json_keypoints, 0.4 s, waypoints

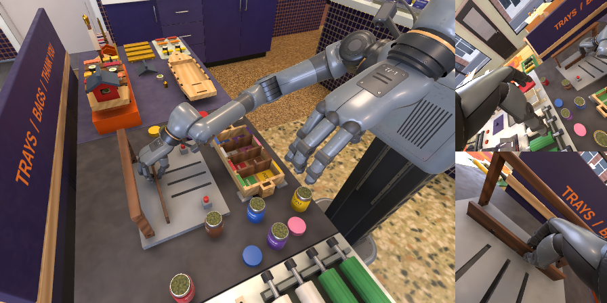R 750 -262 47, 17 1 -98, 98 7 17, 4, tips 17 33 124, 24 55 125, 6 54 124, -13 41 67. L 483 72 375, 0 0 -100, -100 0 0, 96, tips 17 13 122, 29 -106 123, 6 -107 125, -18 -107 121. Base. Camera 726 222 620, -30 -62 -73, -91 43 1
{"right": {"points": [729.6, -263.1, 165.6, 738.4, -263.1, 45.3, 762.5, -261.5, 49.6], "thumb": [16.9, 33.3, 123.5], "index": [24.2, 54.9, 124.9], "middle": [5.6, 53.7, 124.4], "ring": [-13.1, 40.5, 66.5]}, "left": {"points": [483.2, 71.8, 495.3, 425.1, 71.8, 375.3, 541.1, 71.7, 375.2], "thumb": [16.9, 12.7, 122.0], "index": [29.1, -106.0, 123.5], "middle": [5.6, -106.9, 124.6], "ring": [-18.0, -107.0, 121.0]}, "base": [0.0, 0.0, 0.000]}

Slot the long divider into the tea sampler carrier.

{"right": {"points": [729.8, -263.2, 183.6, 740.8, -263.1, 63.6, 760.4, -261.8, 67.1], "thumb": [21.9, 69.0, 106.4], "index": [23.2, 38.1, 116.5], "middle": [5.6, 36.5, 114.4], "ring": [-13.2, 40.6, 61.5]}, "left": {"points": [483.2, 71.5, 495.3, 425.1, 71.6, 375.3, 541.1, 71.5, 375.3]}}
